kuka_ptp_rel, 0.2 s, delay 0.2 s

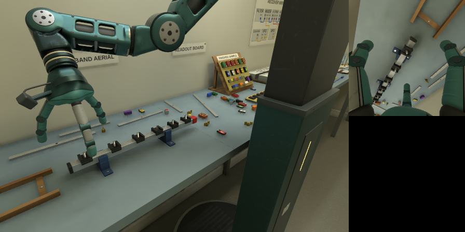R joints -72 40 60 40 -110 81, 168 484 123, 0 0 -100, 100 2 0, 148, tips 0 -84 152, 72 42 153, -72 42 153. Torso joints 799. Base. Camera -291 555 368, 71 -56 -44, -62 -78 0

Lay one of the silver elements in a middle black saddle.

PTP_REL {A1 1.45, A2 -2.67, A3 4.31, A4 0.52, A5 0.63, A6 3.82}
GRIP(117.2)
SET_thumb({thumb_x 0.0, thumb_y 3.5, thumb_z 0.2})
SET_index({index_x -5.8, index_y -2.9, index_z 0.3})
SET_middle({middle_x 5.8, middle_y -3.2, middle_z 0.3})
